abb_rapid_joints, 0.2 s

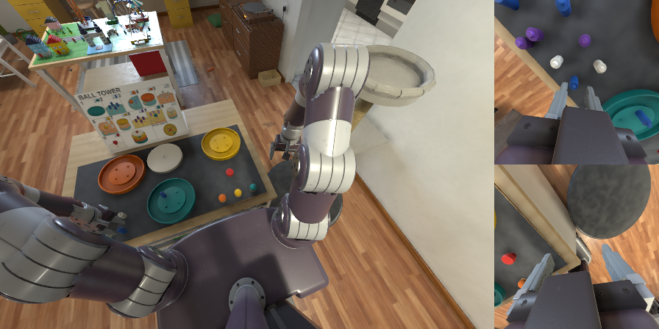R joints 24 20 18 120 0 21 0, 345 -316 922, 0 0 -100, -41 -91 0, 94. L joints 42 27 31 105 0 16 2, 311 412 851, 0 0 -100, 70 -72 0, 35. Torso joints 709. Base. Camera 5 -23 1569, 48 -17 -86, -34 -94 0
T_ROB_R: MoveAbsJ [24.2,19.8,18.5,120.3,0.0,21.4,-0.1], vmax, fine, tool0;
T_ROB_R: g_MoveTo 94.0;
T_ROB_L: MoveAbsJ [41.7,27.5,31.4,104.9,0.2,16.5,2.2], vmax, fine, tool0;
T_ROB_L: g_MoveTo 34.8;
Set_torso [709.1];
Set_base [0.0,0.0,0.0];

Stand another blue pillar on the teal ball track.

T_ROB_R: MoveAbsJ [24.1,19.9,18.5,120.2,-0.1,21.5,-0.1], vmax, fine, tool0;
T_ROB_L: MoveAbsJ [42.4,28.2,31.9,104.6,0.1,15.5,1.6], vmax, fine, tool0;
Set_base [0.1,0.0,0.0];
